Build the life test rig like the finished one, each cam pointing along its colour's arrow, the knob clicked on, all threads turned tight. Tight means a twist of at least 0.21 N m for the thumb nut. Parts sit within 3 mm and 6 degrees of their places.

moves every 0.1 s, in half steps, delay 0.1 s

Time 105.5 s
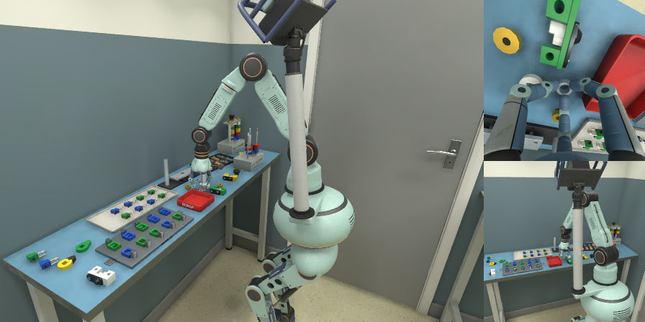C521 R460645534498600496438495422020t500482646i516509645m484509645e514514532

hold
R500500500t500506498
R500490500m506495497
R502476504i496498498
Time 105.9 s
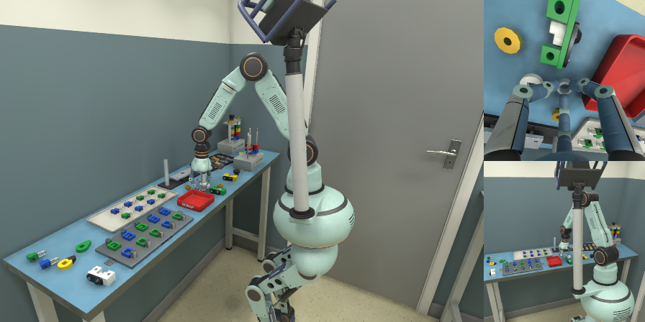C521 R460644534497600496438495422014t500485645i513508645m487507645e515513531

R513458519500498498500t500504499i496497498m505497498
R525442540500496500500t500503499i496498498m504498498
R541430563500494500500t500503499i495497498m505498498
R543440563t500496502i504502503m495503503
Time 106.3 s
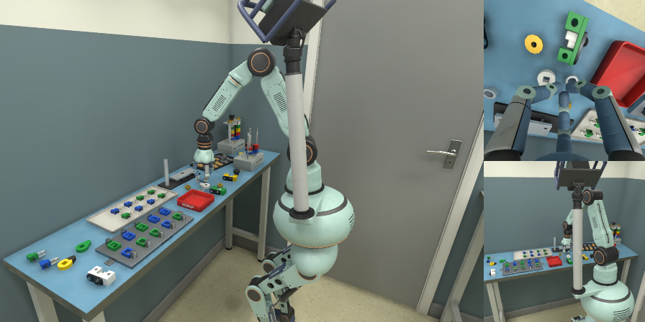C521 R466633542498600495440495420003t500490644i508505643m492504643e526507533

R525468536m494504504
hold
hold
hold
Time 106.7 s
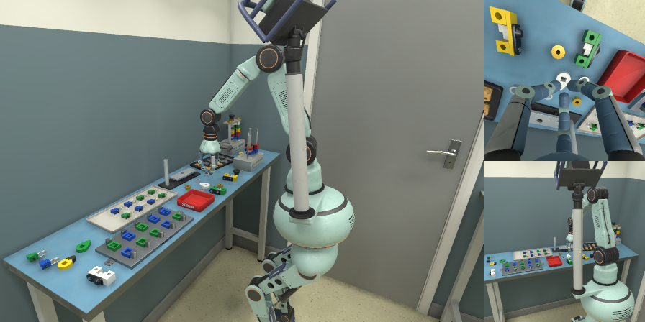C521 R469629546498600495440495420014t500485646i513507646m487507646e530506533

hold
R495500490t500491500i507505500m493504500
R486500479502502500500t500487500i510506500m489506500
R477498460504502498500
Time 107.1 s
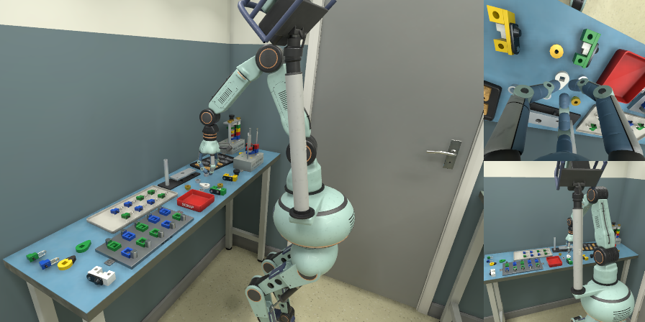C521 R467629544498600496440496420026t500478646i518510646m482510646e529506532

R468500446504502498500m494504500
R470512450504504498500i503502500
R477524462
R488530479502502500500
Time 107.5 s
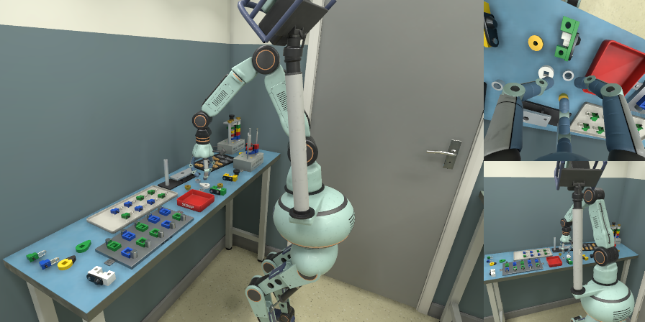C521 R462631534500600499438499422039t500472646i523514646m476514646e524508530

R497530492
R500522500
R500516502
R500510500
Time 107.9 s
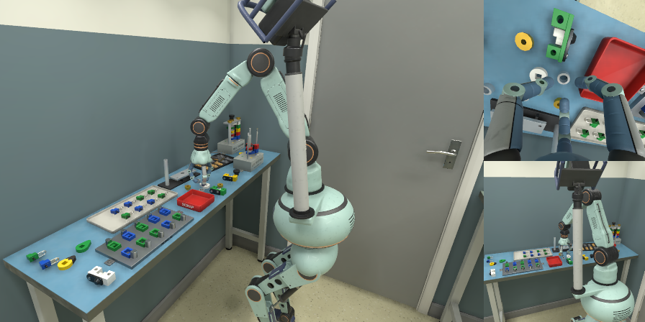C521 R461636533500600500438500422039t500472646i524514646m476514646e520510530

R500506500
hold
hold
hold
R500504500
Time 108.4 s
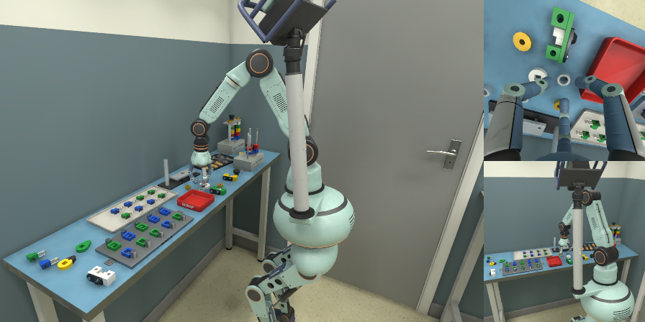C521 R461637533500600500438500422039t500472646i524514646m476514646e520510530

R500510500
R500520502
R500528502
R500532502
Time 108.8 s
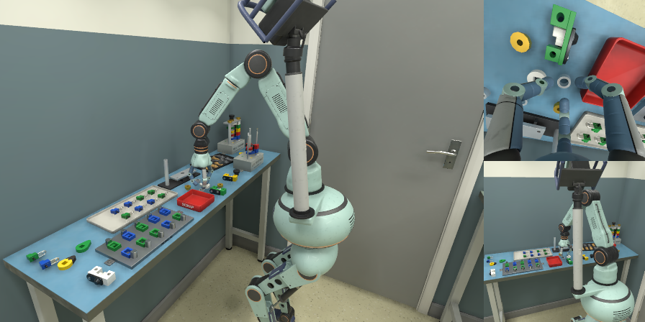C521 R461641534500600500438500422039t500472646i524514646m476514646e517512530

R500528500t500505500i495497500m505497500
R500522500t500511500i490494500m510494500
R500514500t500511500i490494500
Rt500504499i495497498m505497498
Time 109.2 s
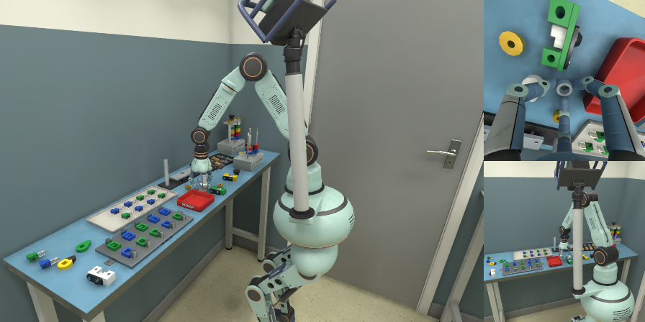C521 R461646534500600500437500422024t500481647i517510647m483510647e514514531

R500502500t500508496i489493494m511493494
Rt500513493i482489489m518489489
Rt500515493i481489489m519489489
hold
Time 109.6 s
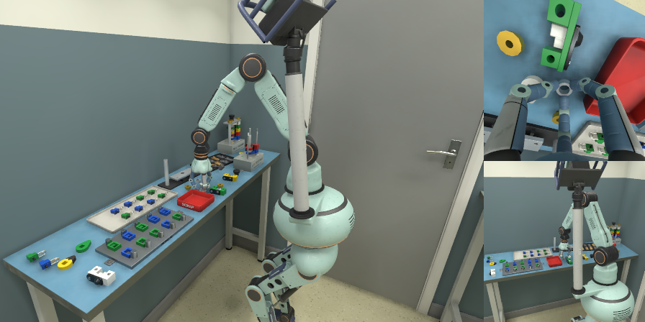C521 R461646534500600500437500422020t500482646i516509646m484509646e514514531

hold
R500488500
R502472504
R511456519
R525442540502498500500
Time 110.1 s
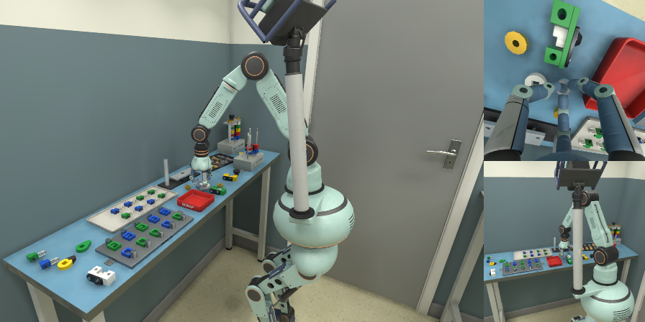C521 R462640535500600500438500422016t500485645i515506645m485506645e518512531

R541428565502494500500
R554426580500492498500
R559424592500494498500
R561428594500494500500
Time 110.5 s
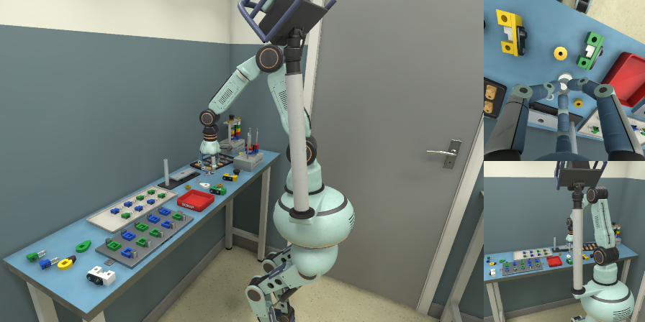C521 R473624552500600500441500419016t500485645i515506645m485506645e534504532

R561430594502494498500t500511494i483494491m517494491
R563432596502494498500
R564430600502494498500
R564430600502492498500
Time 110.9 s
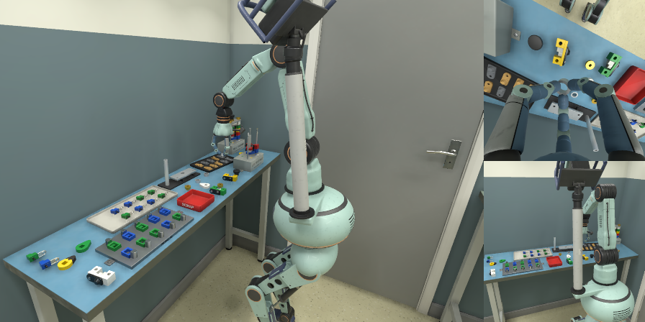C521 R486609572499600500445499416016t500485645i515506645m486506645e547500530

R563434598502492498500
R564432602502494498500
R563434598500494498500
R564434600500494498500
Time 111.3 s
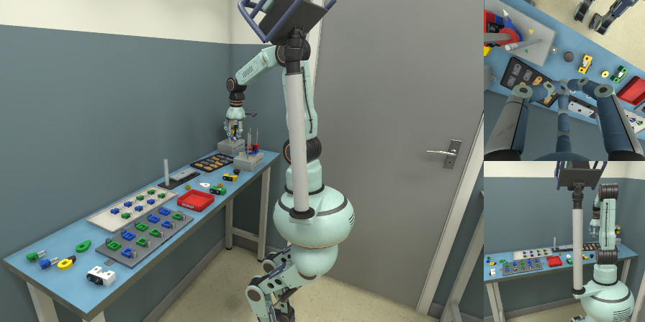C521 R500595593499600499449499414016t500485645i515506645m486506645e550499530

R566436601502494498500
R561442596502494498500
R552452582502494498500
R543468567502496498500
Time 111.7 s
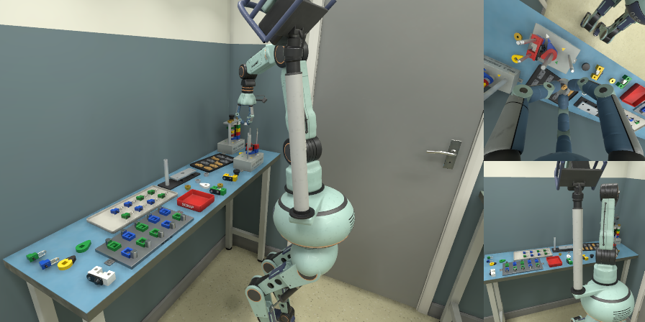C521 R513582612500600499454499411016t500485645i515506645m486506645e548501536

R525496540502496498500
R511518519
R502524506
R500520500
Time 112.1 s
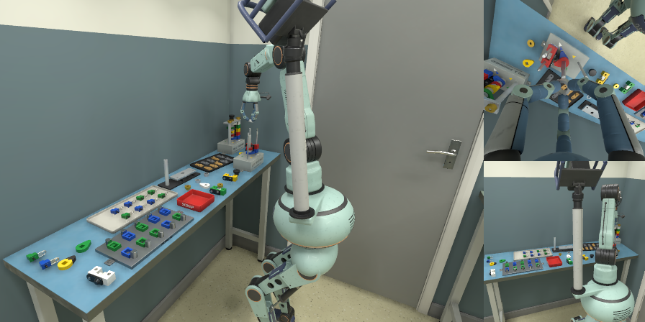C521 R516584618500600500455500411016t500485645i515506645m486506645e547502540

R500512498
R500506500
hold
hold
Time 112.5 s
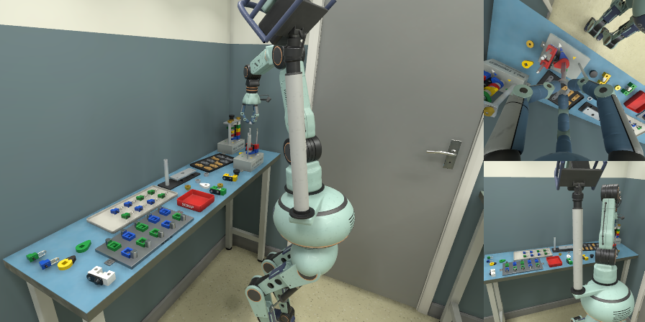C521 R516585618500600500455500411016t500485645i515506645m486506645e547502540

hold
R503492510
R506488524502500500500
R512490553506500498500
R520498579508500495500
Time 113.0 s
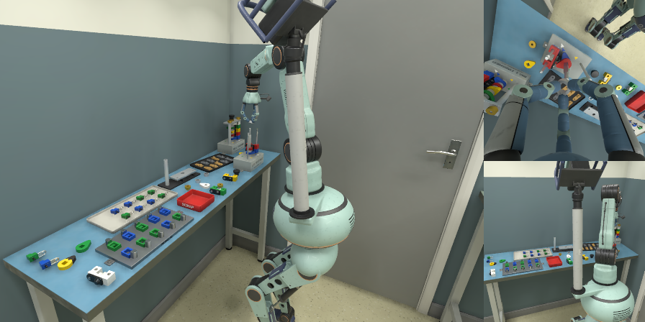C521 R517584622501600501455502411016t500485645i515506645m486506645e546503543

R525508598510500493500
R528514606512500493500
R526524606512500493500
R526536604512500493500
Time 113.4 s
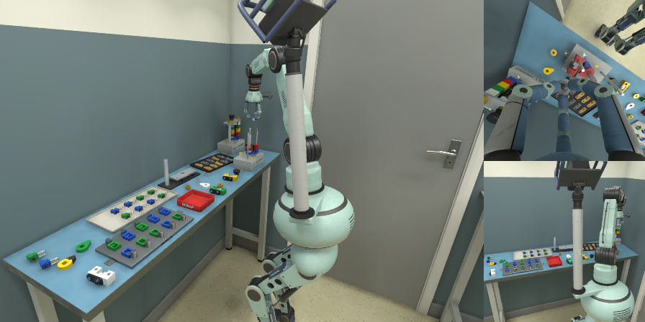C521 R522585643505600508455510411016t500485645i515506645m486506645e544509559

R523552595512500495500
R520564581512500495500t500512493i483494491m516494492
R517574563512500495500
R511582545512500495500
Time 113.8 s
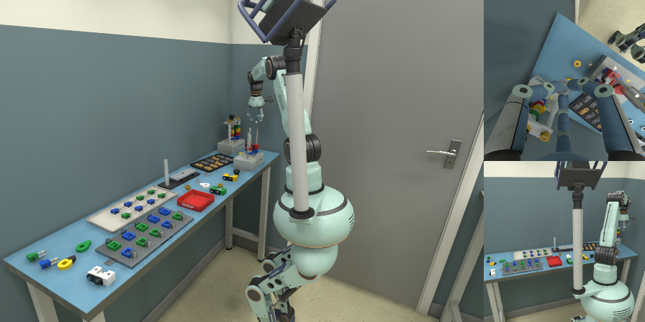C521 R527597663509598515456518412016t500485644i515506645m485506645e542518572

R506586526512500495500
R501592512512500495500
R498592502510498495500
R498592498510498493500
